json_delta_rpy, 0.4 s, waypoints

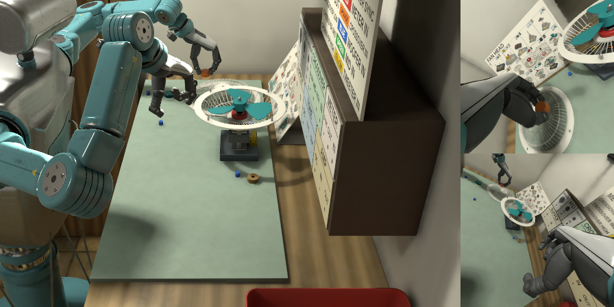R 468 -164 1145, 0 0 -100, 71 71 0, 40, tips 15 9 115, 15 84 117, 6 44 74. L 508 440 959, 1 0 -100, -98 -18 -1, 21, tips 15 -27 124, 24 -62 125, 7 -64 125. Base. Camera 573 -1144 1671, 1 84 -54, 100 -1 1

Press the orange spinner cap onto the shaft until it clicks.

{"right": {"position": {"x": 0.4, "y": -0.2, "z": -0.1}, "thumb": {"thumb_x": -0.2, "thumb_y": 0.1, "thumb_z": 0.0}, "middle": {"middle_x": 0.0, "middle_y": 0.0, "middle_z": -0.1}}, "left": {"position": {"x": 63.1, "y": -137.5, "z": 45.9}, "rotation": {"roll": 0.1, "pitch": 0.5, "yaw": -12.0}, "grip": 0.07, "thumb": {"thumb_x": 1.0, "thumb_y": -12.3, "thumb_z": -2.9}, "index": {"index_x": -1.4, "index_y": 7.0, "index_z": -2.2}, "middle": {"middle_x": -0.2, "middle_y": 4.7, "middle_z": -1.7}}, "base": {"forward": 0.0, "left": -0.1, "turn_left": 0.0}}
